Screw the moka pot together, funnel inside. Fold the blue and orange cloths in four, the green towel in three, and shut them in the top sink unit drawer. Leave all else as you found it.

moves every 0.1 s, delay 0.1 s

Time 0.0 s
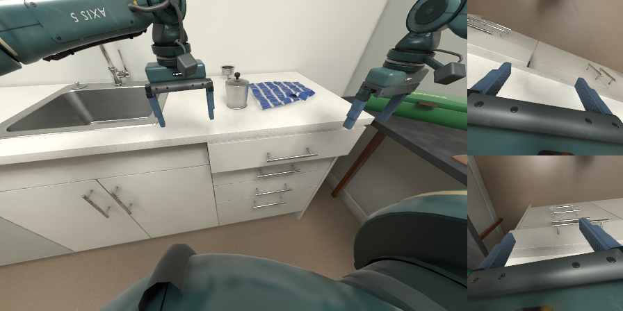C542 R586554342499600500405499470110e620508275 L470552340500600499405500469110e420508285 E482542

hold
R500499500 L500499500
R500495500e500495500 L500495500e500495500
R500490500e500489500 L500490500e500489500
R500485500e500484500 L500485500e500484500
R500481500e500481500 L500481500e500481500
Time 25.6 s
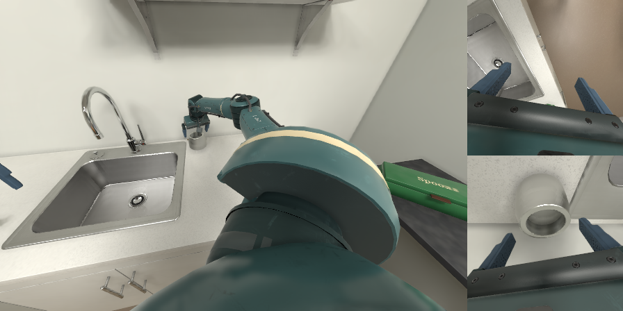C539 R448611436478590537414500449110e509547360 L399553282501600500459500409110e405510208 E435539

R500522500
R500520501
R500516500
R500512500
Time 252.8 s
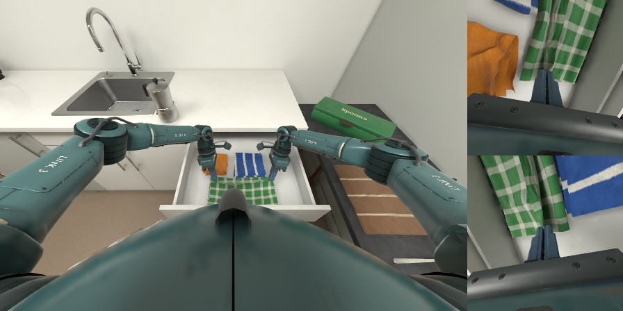C551 R541652337485592463500537593002e587569301 L479652337515592463500463407002e429561310 E500552

R501506507496500499500 L499506507
L500502503499500501500
R501500500
L499500501500500500500
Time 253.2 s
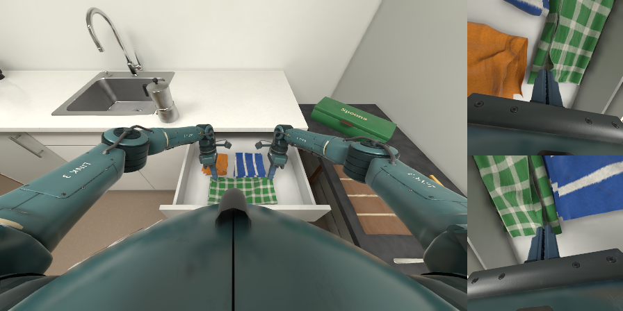C551 R541655340486589457500544590002e577571304 L479655341515589457500456410002e439566309 E500552

hold
L500500500
hold
hold
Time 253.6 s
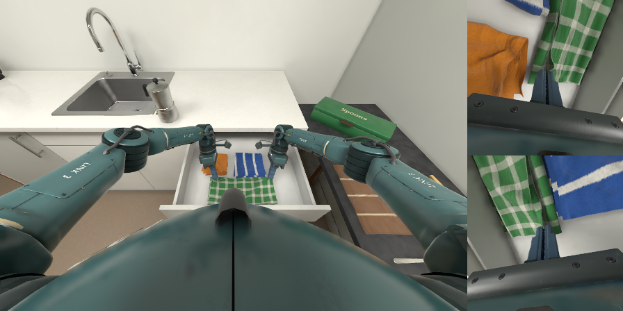C551 R541655340486589457500543590002e577571303 L479655341515589457500456410002e439566309 E500552

hold
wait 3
R500501500500500500522 L500500500500500500522
hold
hold
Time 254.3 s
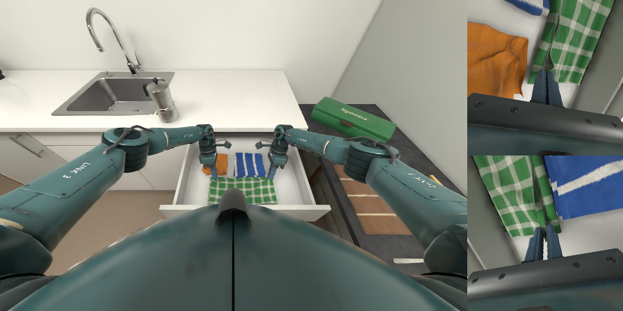C551 R541655341486589457500543590013e577571303 L479655341515589457500457410002e439566309 E500552

hold
hold
hold
hold
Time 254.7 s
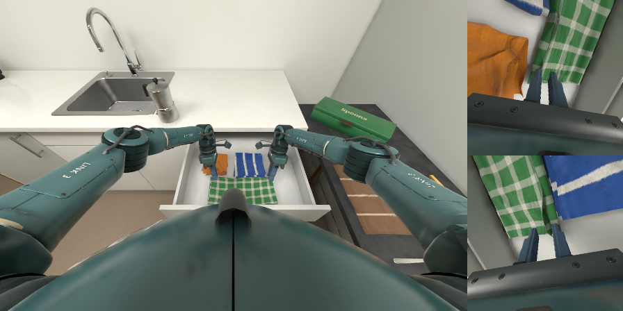C551 R541655341486589457500543590024e577571303 L479655341515589457500457410013e439566309 E500552

L500500500
R501496503 L500497503
R501491509 L499492509
R501483513502500501500 L499483513502500500500
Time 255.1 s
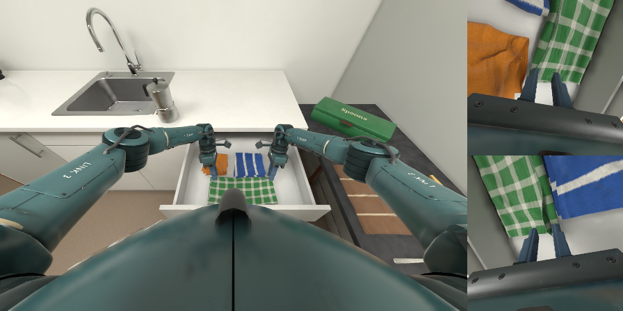C551 R541654341486589457500543590024e577571304 L479654342515589457500457410024e439566309 E500552

R501475513505500501500 L499475513504500500500
R502468510507500500500 L498467510507500500500
R501462505509500500500 L499462504509500500500
R499460500510500500500 L499461500510500500500
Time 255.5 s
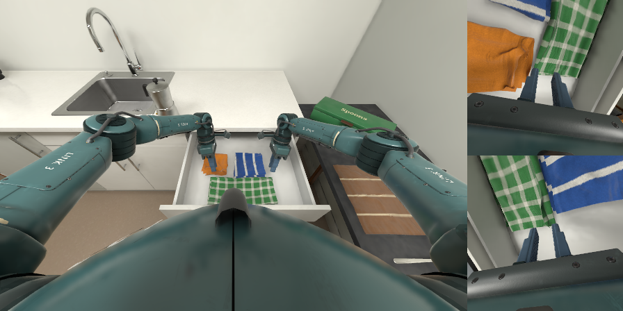C551 R541643346485592464500536593024e582566305 L478643347515592464500464407024e434559311 E500552

R500460498510500500500 L500461497510500500500
R500465497509500500500 L500464497509500500500
R500472498507500500500 L500471497507500500500
R499482499504500500500 L500482498505500500500e489482498
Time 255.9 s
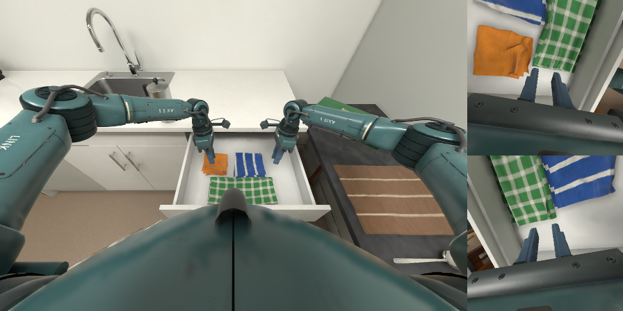C551 R542627346485596478500522597024e595557302 L478627346515596478500477403024e420545312 E500552

R499492500 L500493499e497491500
hold
hold
hold
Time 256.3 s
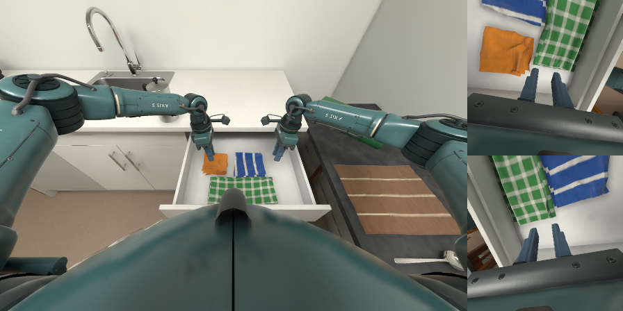C551 R541623346486597480500520598024e598554301 L478623346515597481500481402024e418539311 E500552

hold
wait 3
R498500489503500502476 L492496496502500500500
R495500477506499504500 L483491490504500499500
R492500464509498505500e528497479 L474484485506500499500
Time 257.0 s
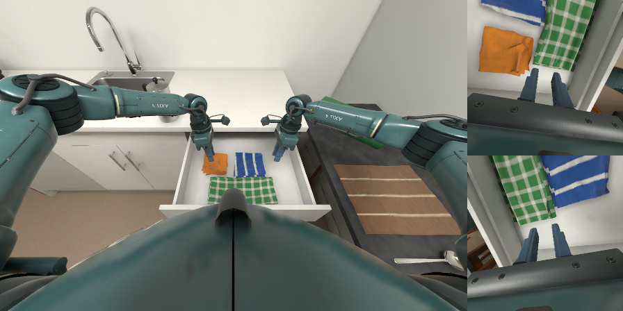C551 R541624344485597481500519598024e599554299 L477623345515597481500481402024e416539310 E500552

R489499456510497506500 L469481482507500499500
R488500452511497507500 L466480480508500498500
R488500450511497507500 L465480479508500498500
R488499450511497507500 L465479479508500499500
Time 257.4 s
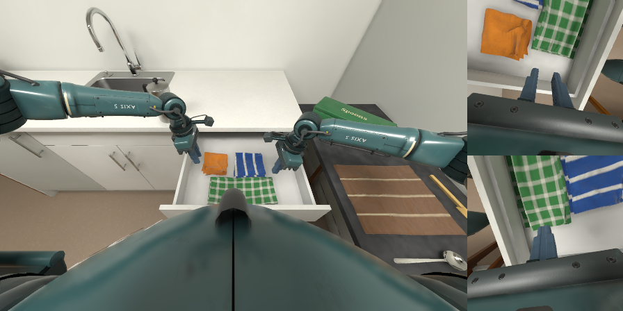C551 R538624329478597493496506600000e612554289 L466617339516598490500490401024e399532302 E500552

R488499449511497507500 L464479480508500499500
R488501449511497507500 L465480481508500499500
R489503450510497506500 L468481482507500499500e468495458
R491509452508498505500 L477486486505500499500e478496467
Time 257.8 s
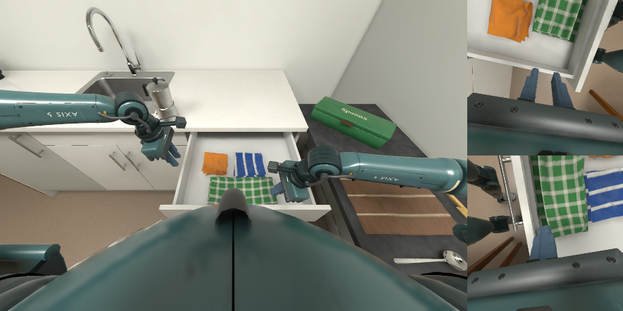C551 R532624305467594511492486599000e621556277 L449607330519598504500504400024e381528285 E500552

R494515454505498504500 L485491491503500500500
R497523459503498502500 L492496496502500500500
R499526468503497500500 L497498499
R499521481503497499500
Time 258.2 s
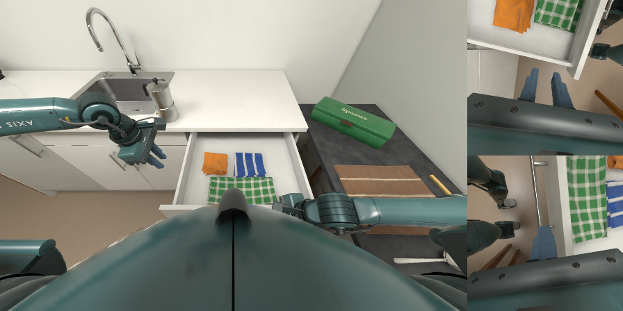C551 R529630286461590518490477597000e623562267 L441602325520597510500510401024e374527274 E500552

R500514492503497499500e496507499
R501511497503497499500e498503501
R501510498503497499500e497506497
R499510497502497499500e498511491
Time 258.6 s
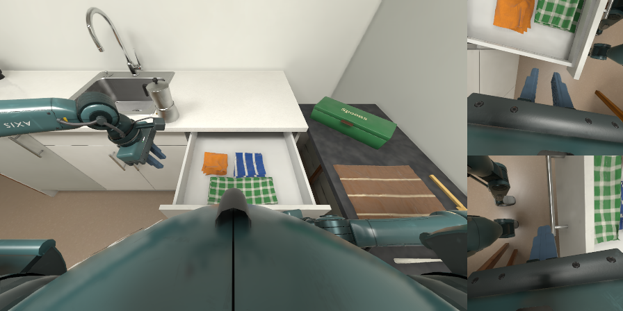C551 R529637280461590520486472595000e623566265 L441602325520597510500510401024e374527274 E500552

R497510498503497499500e498520478
R499510499503497499500e499525463
R500510499503496499500e497528453
R501511500504496498500e493527449
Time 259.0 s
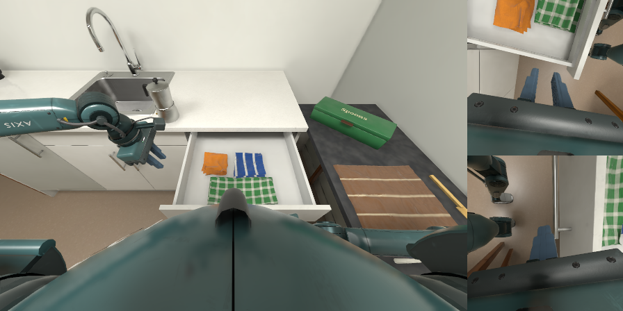C551 R528641279462590522481469593000e622574256 L441602325520597510500510401024e374527274 E500552

R501512501504496498500e487527448
R500513501504496499500e483525447
R501513501504496499500e479522449
R501512501505496498500e475519450
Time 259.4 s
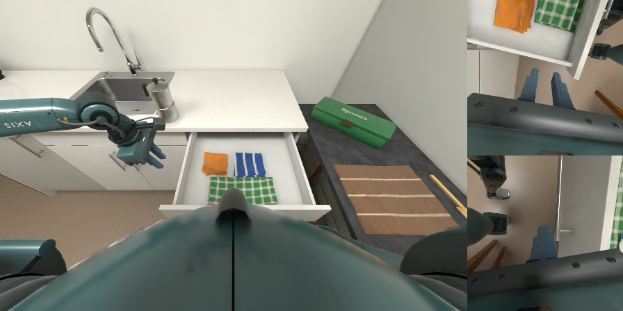C551 R528646279462589524475465590000e617585235 L441602325520597510500510401024e374527274 E500552

R503514503505496497500e473517456
R503519508506494497500e474515468
R501519516507493497500e479514487
R500513527507494497500e487514508
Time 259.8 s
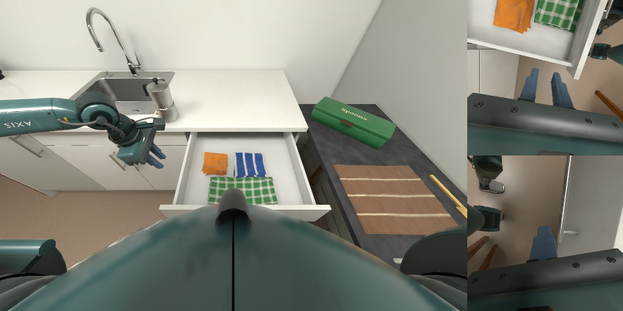C551 R529651280463589527469461586000e606592217 L441602325520597510500510401024e374527274 E500552

R500506540507493496500e492514526
R501502554510491493500e492515538
R501501563512488490500e490515545
R501500567514486489500e489512548
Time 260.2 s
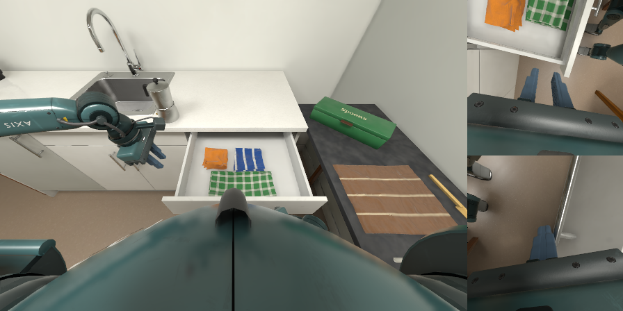C551 R529656295465588533455454576000e602598226 L441602325520597510500511401024e374527274 E500552

R500499569515485489500e489508549
R499498569515485488500e488504548
R499497567514485487500e487501547
R499496565514485486500e486499546
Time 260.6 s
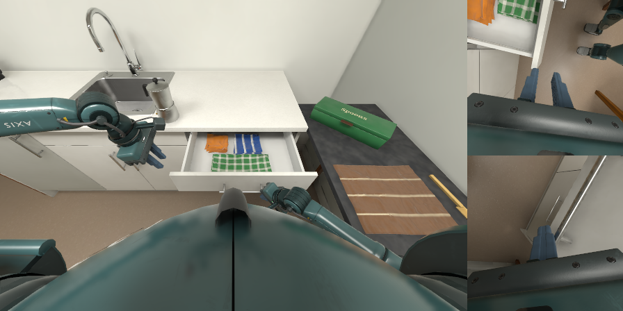C551 R530658323471586543433450555000e597602245 L441602325520597510500510401024e374527274 E500552

R499496563513485485500e484497545
R499496564512484483500e481494546
R500496566512485481500
R500496566512485480500
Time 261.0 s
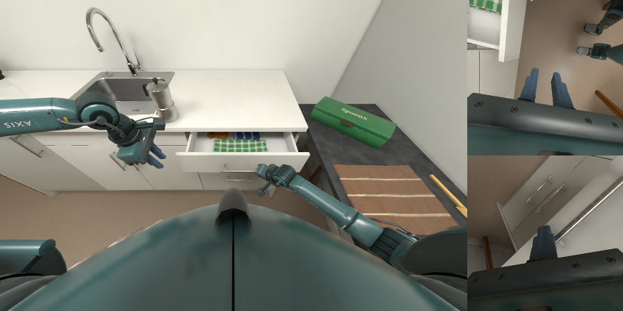C551 R530658350480583552412461529000e590600265 L441602325520597510500510401024e374527274 E500552

R499495564511485480500
R499495558510487483500e474479543
R499496551508490487500
R500496540505494492500
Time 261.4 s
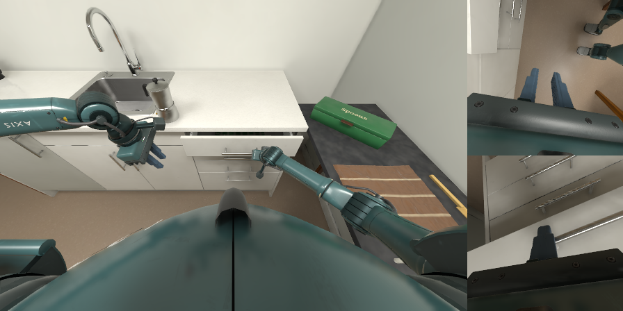C551 R531658373490580560402483507000e579593284 L441602325520597510500510401024e374527274 E500552

R499497530503497495500
R499497523
R500497519e486487516
R500497516
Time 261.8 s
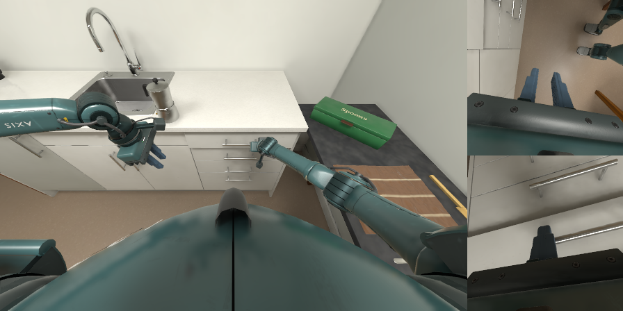C551 R531658390494577564400494498000e568588294 L441602325520597510500510401024e374527274 E500552

R501498511
hold
hold
R501498507
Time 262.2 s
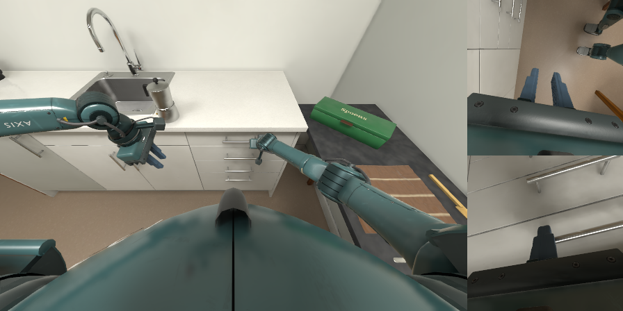C551 R530657394494577563400494498000e565585298 L441602325520597510500510401024e374527274 E500552

hold
hold
L499501502
hold
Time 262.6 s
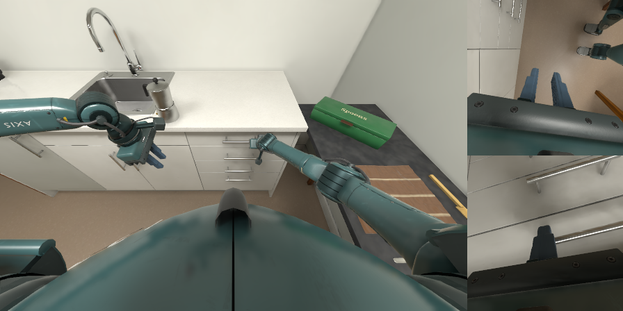C551 R530657394494577563400494498000e565584298 L441602325520597510500510401024e374527274 E500552

L500501501
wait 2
R501496497501500501540
R502493487501500501540
R503490473500501501540
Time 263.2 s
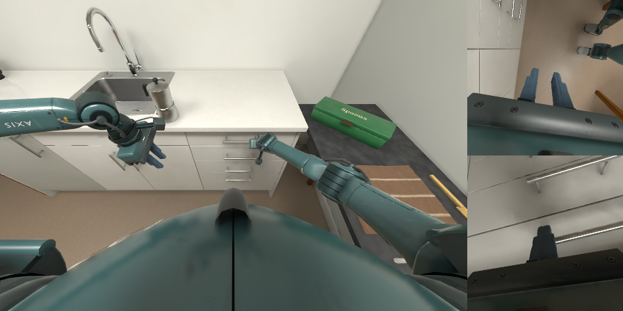C551 R531657393494577563400494497003e566585297 L441602325520597510500510401024e374527274 E500552

R509490463498503500540
R517489462496505501539
R523487463493506502500
R527485464491507502500
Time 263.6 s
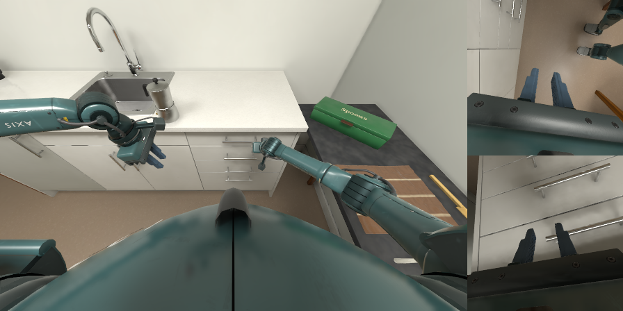C551 R534652381495578562400493501039e582587290 L441602325520597510500510401024e374527274 E500552

R528483465491508503500
R530482465490509503500
R531483464490508502500e531491481
R529483466490508502500e528491481
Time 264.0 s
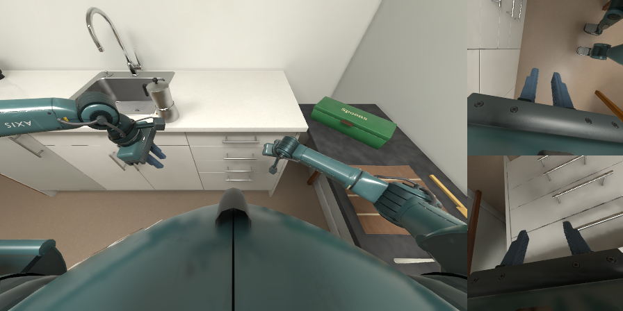C551 R545644366498585552401489513060e597584283 L441602325520597510500510401024e374527274 E500552

R527484468491508502500
R522487474492506502500
R518491480494505502500
R510495489
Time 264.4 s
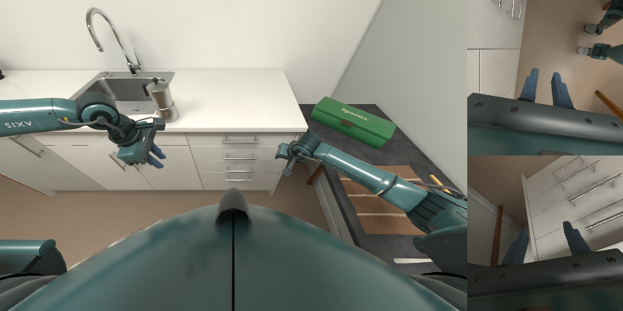C551 R556637353500591542404489524060e608580276 L441602325520597510500510401024e374527274 E500552

hold
hold
hold
hold
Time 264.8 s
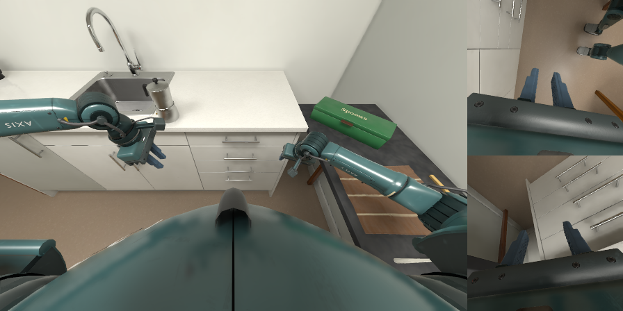C551 R558635350500592540405488527060e610579274 L441602325520597510500510401024e374527274 E500552

hold
hold
hold
hold
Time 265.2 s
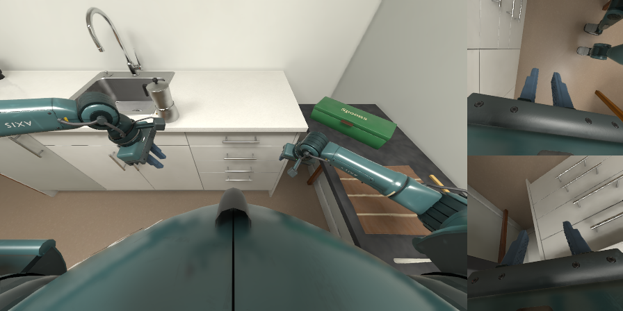C551 R558635350500592540405488527060e610579274 L441602325520597510500510401024e374527274 E500552

hold
hold
hold
hold
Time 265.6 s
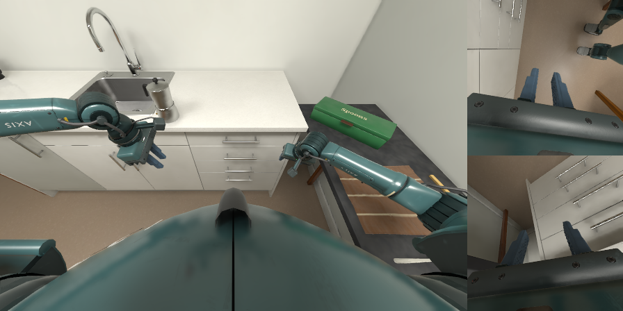C551 R558635350500592540405488527060e610579274 L441602325520597510500510401024e374527274 E500552

done
